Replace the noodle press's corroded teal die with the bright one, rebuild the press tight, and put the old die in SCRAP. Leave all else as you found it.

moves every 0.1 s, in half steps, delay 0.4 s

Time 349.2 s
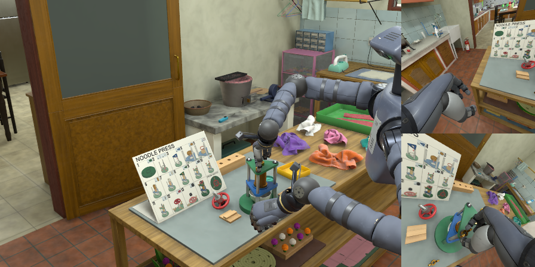C522 R549686631500600500494500600008t515530624i515563625m506544574r490540566l479539560e591617671 L541684530504591542600500491015t515474624i515432625m507457574r490460566l478461559e618646448

R501486501500400500500e537448550
R504486502500388500500t499500500i500501500e552476574
R503484500500386500500e564486585
R500486500500386500500t499499500e572486581
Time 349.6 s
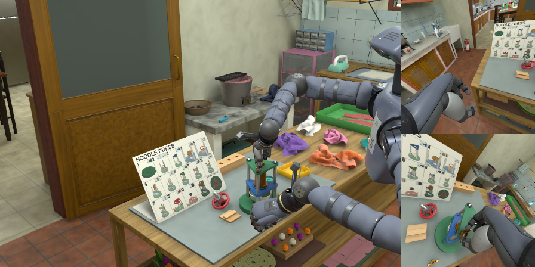C522 R549686631500600500487500599008t516531624i515563625m506544574r490540566l479539560e591615671 L541684530504591542600500491015t515474624i515432625m507457574r490460566l478461559e618646448

R500486500500390500500e575486572
R500488500500394500500e571492562
R500490500497402500500e561492548
R499494501497420500500e541490528
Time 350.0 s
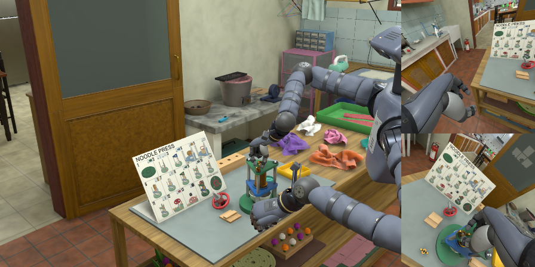C522 R549683631500600500419500559008t515531624i515564625m506544574r490540566l479539560e602608685 L541684530504591542600500491015t515474624i515432625m507457574r490460566l478461559e618646448

R499498501497436500500
R499498501500442500500
R499500501500442500500
R499500501499442501500
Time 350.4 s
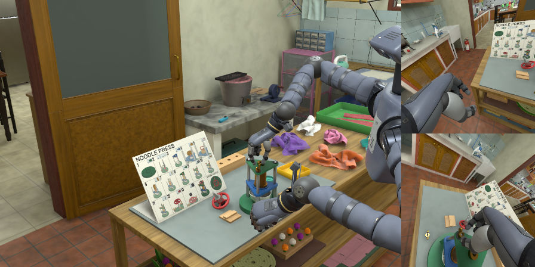C522 R550680631500600501402501482009t515530624i515564625m506544574r490540566l479539560e616605698 L541684530504591542600500491015t515474624i515432625m507457574r490460566l478461559e618646448

R499500501499442501500e499554511
R500500500500442500500e497574511
R500500500500438500500e487580501
R500500500500420500500e474592486 Le500502500
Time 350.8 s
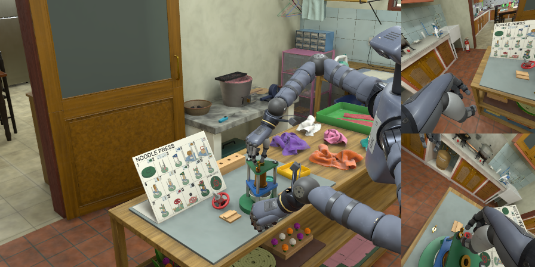C522 R549680631501600501420501439009t515530624i515564625m506544574r490540566l479539560e620603700 L541684530504591542600500491015t515474624i515432625m507457574r490460566l478461559e618646448

R500502500500406500500
R500508500500396500500
R499512499501392501500
R500522497500428500500
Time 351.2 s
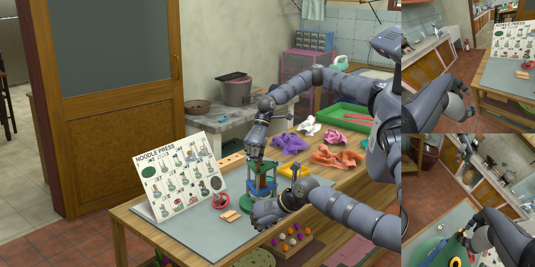C522 R549680631500600500455500411009t515530624i515564625m506544574r490540566l479539560e619617702 L541684530504591542600500491015t515474624i515432625m507457574r490460566l478461559e618646448

R500528500500478500500
R503522503503540500500
R502510506503588500500e558490556
R503502503501600501500e566478559
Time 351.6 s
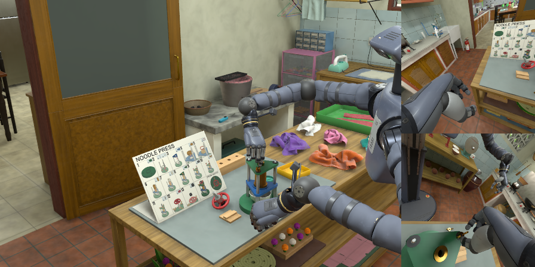C522 R549682631500600500529500404009t515530624i515564625m506544574r490540566l479539560e607629692 L541684530504591542600500491015t515474624i515432625m507457574r490460566l478461559e618646448

R501498499500594503500
R500498497499588501500i500499500
R499498499499578501500
R500498500499568501500e518464514
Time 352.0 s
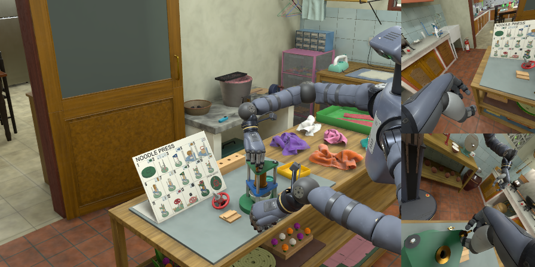C522 R549686631501600501508501400009t515530624i515564625m506544574r490540566l479539560e610630695 L541684530504591542600500491015t515474624i515432625m507457574r490460566l478461559e618646448

R500498500500566500500t502501500
R501498499500568500500
R501500499500568500500
R500500500500570500500t502501500e485504492
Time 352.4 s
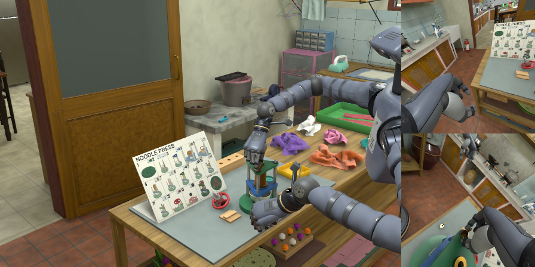C522 R549686631500600501445501417009t514530624i515564626m506544574r490540566l479539560e620625703 L541684530504591542600500491015t515474624i515432625m507457574r490460566l478461559e618646448

R499500499500578500500i499499499
R499500499500592500500t502501500i499498499
R499500499500604500500t502501500e438516451
R499498499501610501500 Le500500500
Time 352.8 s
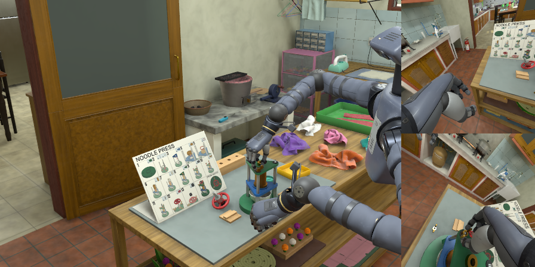C522 R549686631500600500411501454009t514530624i515564626m506544574r490540566l479539560e621621704 L541684530504591542600500491015t515474624i515432625m507457574r490460566l478461559e618646447

R500500500501614501500t502501500e424514426
R500500500501616499500e427508421
R500500500500616497500e430476412
R501500499501616499500e443474417 Le501496499
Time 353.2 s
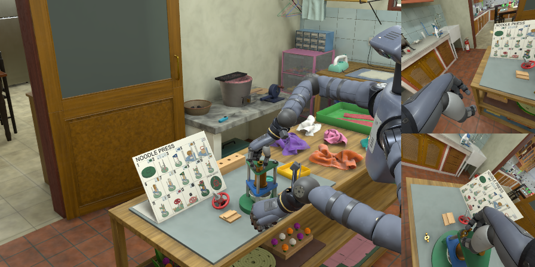C522 R549686631501600499402501520009t515530624i515563625m506544574r490540566l479539560e612624697 L541684530504591542600500491015t515474624i515432625m507457574r490460566l478461559e618645448

R500496500501580499500
R500492500500490497500
R501486501500414497500t502502499i500499500e530462546
R504484504500386500500t501502499i500500501e550456568
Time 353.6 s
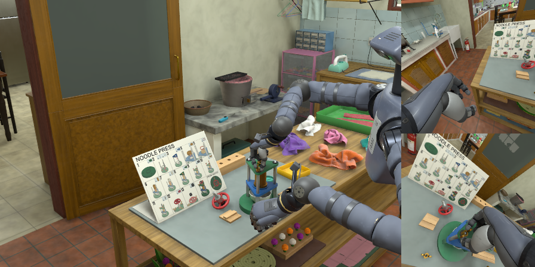C522 R549686631500600499452501587008t515530625i515563625m506544574r490540566l479539560e597624681 L541684530504591542600500491015t515474624i515432625m507457574r490460566l478461559e618646448

R504484502500384500500t499500500i500501501e563466577
R501486499500384500500i500501500e573476579
R500488500500386500500e578484573
R500490500500392500500t499499500e574490563
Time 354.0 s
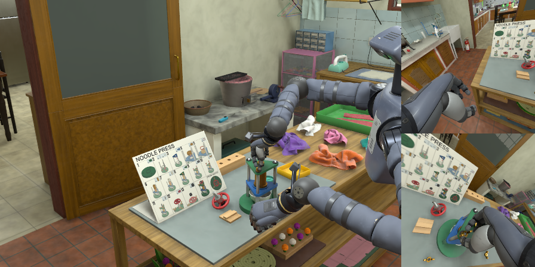C522 R549685631500600500453500588007t516531624i515562625m506544574r490540566l479539560e596620679 L540684530504591542600500491015t515474624i515432625m507457574r490460566l478461559e618646447

R501492501497400500500e561492545
R501494501497416500500
R499498501497428500500
R497500500499434499500
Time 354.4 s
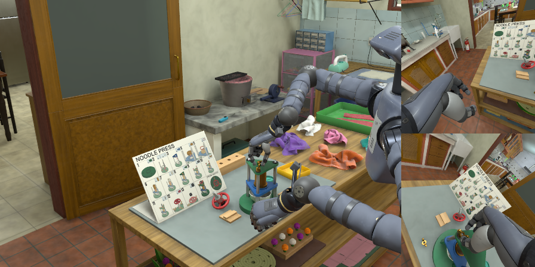C522 R549681631500600501402500520008t516531624i515563625m506544574r490540566l479539560e611614696 L541684530504591542600500491015t515474624i515432625m507457574r490460566l478461559e618645447

R497498500500436500500
R499498501499438501500
R499500501499438501500e497550503
R501502501500436500500e487572498
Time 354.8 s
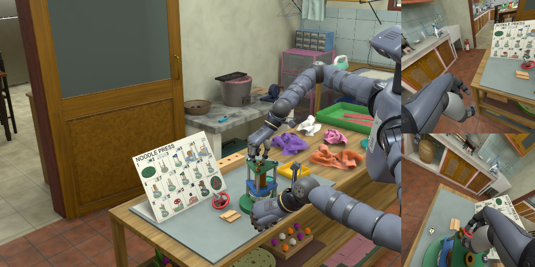C522 R550680631500600500411500455008t515530624i515563625m506544574r490540566l479539560e620612703 L541684530504591542600500491015t515474624i515432625m507457574r490460566l478461559e618645447

R501502501501424499500e474584483
R500500500500406500500e454574463
R499504499500394500500
R499510499500388500500
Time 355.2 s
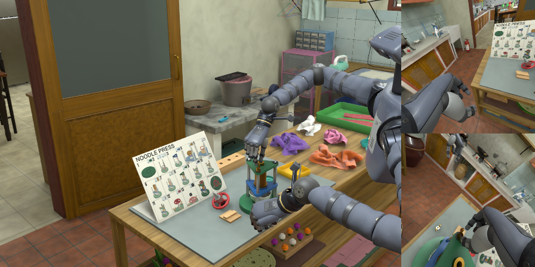C522 R549680631500600500441500419008t515530624i515563625m506544574r490540566l479539560e620617703 L541684530504591542600500491015t515474624i515432625m507457574r490460566l478461559e618645447

R500518497500406500500e436508437
R500528500501450501500
R500526503501508501500
R503516503503568500500
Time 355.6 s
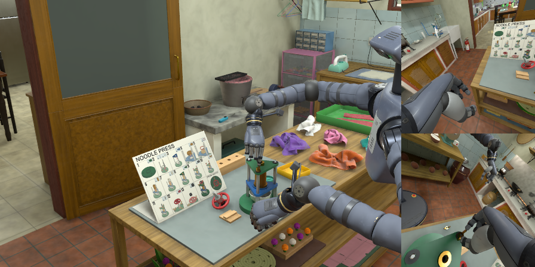C522 R549680631500600500505500400009t515530624i515563625m506544574r490540566l479539560e611631696 L541684530504591542600500491015t515474624i515432625m507457574r490460566l478461559e618645447

R503504503501600501500e567496564
R501500501499604501500
R500500500499598501500e559476549
R500500497500588500500
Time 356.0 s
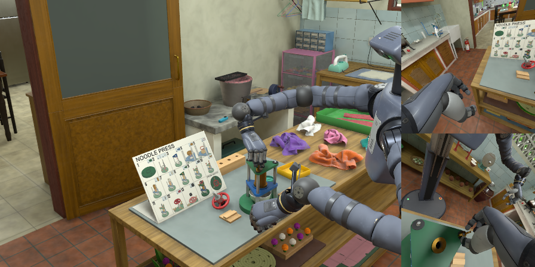C522 R549686631500600500541500409009t515530624i515563625m506544574r490540566l479539560e604634689 L541684530504591542600500491015t515474624i515432625m507457574r490460566l478461559e618645447

R501498499500578500500t502501500
R500500500499572501500
R501500499499574501500t503501500i499499500e518524508
R501500499500578500500t504501500e510560496 Le501506501
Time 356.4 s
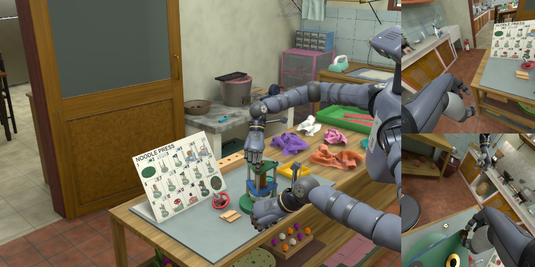C522 R549686631500600501468500405009t514530624i515564625m506544574r490540566l479539560e618632701 L541684530504591542600500491015t515474624i515432625m507457574r490460566l478461559e618645447

R500500500500580500500e501576486
R499500501500574500500t506502501
R499500501500562500500
R500500500501536501500t507502500i499498499
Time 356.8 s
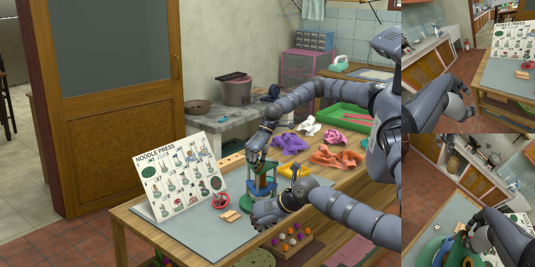C522 R549686631500600500422500438009t512530624i515564626m506544574r490540566l479539560e623630704 L541684530504591542600500491015t515474624i515432625m507457574r490460566l478461559e618645447

R501500501t508503499
R500500503500504500500t510503499
Rt510503500
Rt511503500
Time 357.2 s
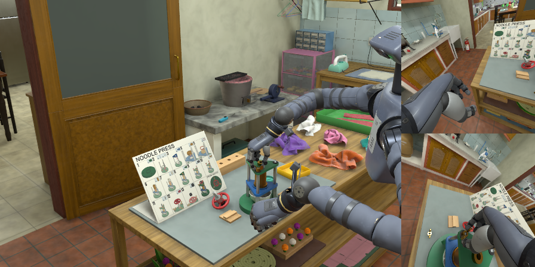C522 R549686631500600500401500486010t512529625i515564626m506544574r490540566l479539560e621641701 L541684530504591542600500491015t515474624i515432625m507457574r490460566l478461559e618646448

R501498501500496500500t511500500i499502500
R501498501500462500500t512498500i499504500
R503498500501426499500t512498499e517454522
R501486499500436500500t509498499i498504500e509444519
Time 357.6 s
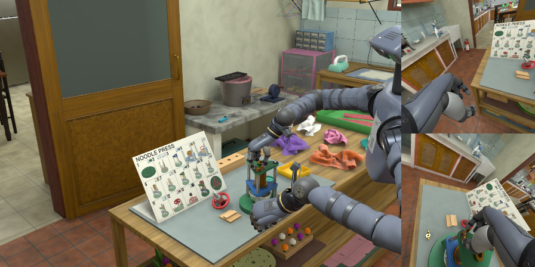C522 R549686631500600500400500492010t512529624i515564625m506544574r490540566l479539560e620642700 L541684530504591542600500491015t515474624i515432625m507457574r490460566l478461559e618646448

R499470499t504498499i499502500e501464507
R501474480500510500500t500499500i500501500
R503486458500534500500t495499500
R502504445500558500500t493500501
